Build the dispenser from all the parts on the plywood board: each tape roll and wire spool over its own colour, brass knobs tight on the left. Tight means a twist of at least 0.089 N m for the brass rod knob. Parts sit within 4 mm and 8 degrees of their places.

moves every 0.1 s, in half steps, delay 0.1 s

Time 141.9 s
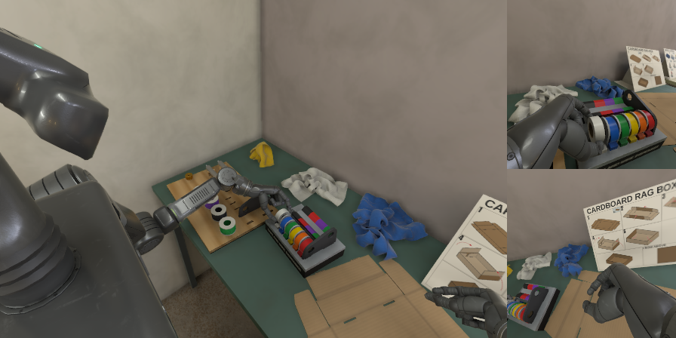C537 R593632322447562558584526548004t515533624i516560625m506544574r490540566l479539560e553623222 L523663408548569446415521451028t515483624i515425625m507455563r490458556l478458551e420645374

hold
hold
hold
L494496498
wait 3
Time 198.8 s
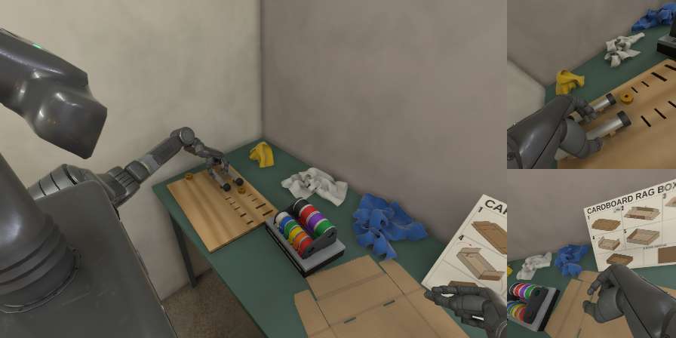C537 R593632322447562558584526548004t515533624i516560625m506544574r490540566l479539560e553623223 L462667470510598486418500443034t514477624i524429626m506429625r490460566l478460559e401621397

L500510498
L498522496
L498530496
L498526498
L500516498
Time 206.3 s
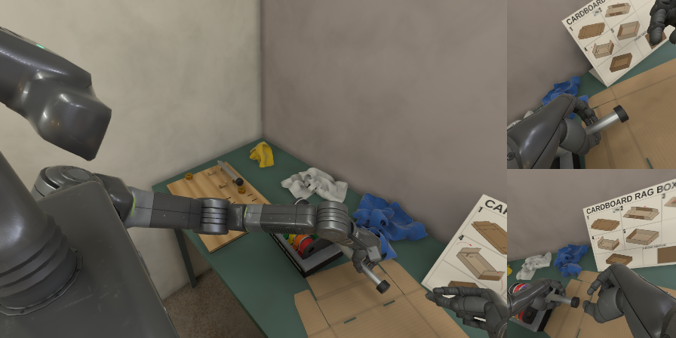C537 R594632322447562558584526548004t515533624i516560625m506544574r490540566l479539560e553623223 L573659356509598484412500452016t516468624i523437625m506437625r490457556l478458551e471627373

L480496532
L476498536
L472498542
L470498548
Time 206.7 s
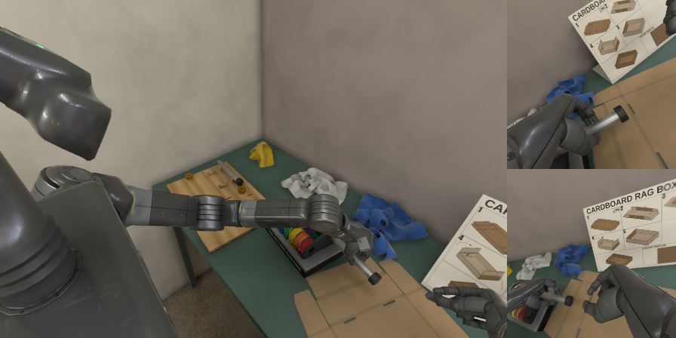C537 R594632322447562558584526548004t515533624i516560625m506544574r490540566l479539560e553623223 L570659362509598484412500452016t515468624i523437625m506437625r490457556l478458551e467627377

L468498552
L468498550
L472498546e474494528
L476500538e478494526
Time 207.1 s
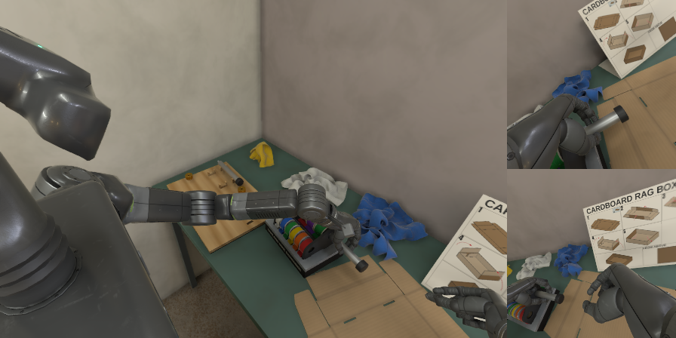C537 R594632322447562558584526548004t515533624i516560625m506544574r490540566l479539560e553623223 L564659372509598484412501452016t516468624i523437625m506437625r490457556l478458551e461627382

L482500526
L488500514
L492500508
Lt502473489
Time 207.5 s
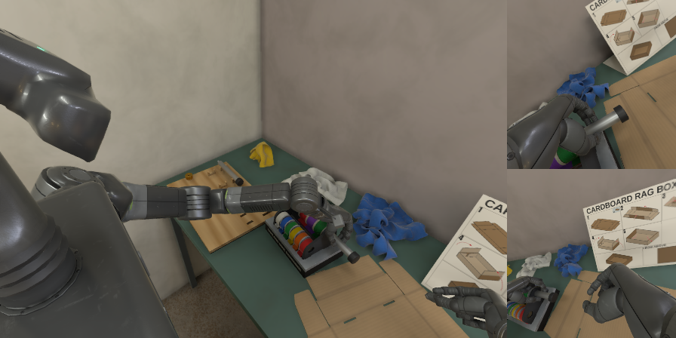C537 R594632322447562558584526548004t515533624i516560625m506544574r490540566l479539560e553623223 L562659377509598484412500452016t516468624i523437625m506437625r490457556l478458551e458627385

hold
hold
Lt501486496i499508498m500507498
L496500500502500498500t501500500i500501500m500501500
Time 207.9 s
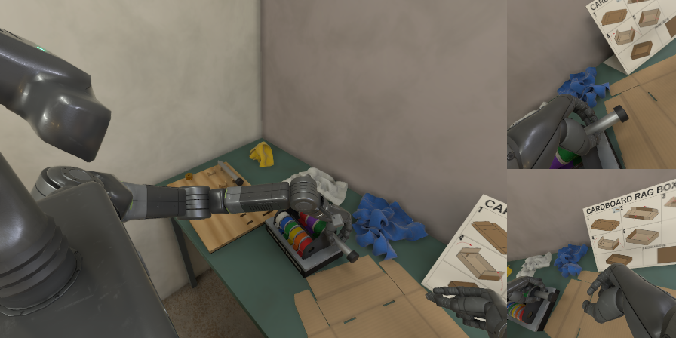C537 R594632322447562558584526548004t515533624i516560625m506544574r490540566l479539560e553623223 L561659377509598484412500452016t515468624i523437625m506437625r490457556l478458551e458627385

L496500500502500496500t500501500i500499500m500499500
L496502498502500496500t500501500i500498500m500498500
Lt500501500i500498500
L498498498t500502500i500498500m500498500
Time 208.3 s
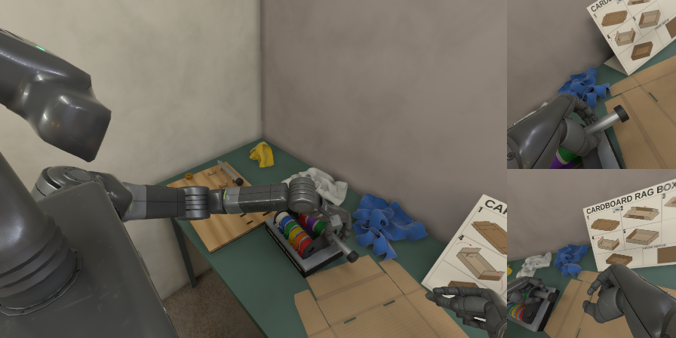C537 R594632322447562558584526548004t515533624i516560625m506544574r490540566l479539560e553623223 L561659377511598486412503452021t516471624i524435626m506435625r490457556l478458551e457628385

Lt500508500i500494500m500493500r500502503l501502502
L500490498t499507500m500494500r500503504l500501502
L500476498i500497500m500497500r500502507l500501504
L498458500t500501500r500500504l500501503
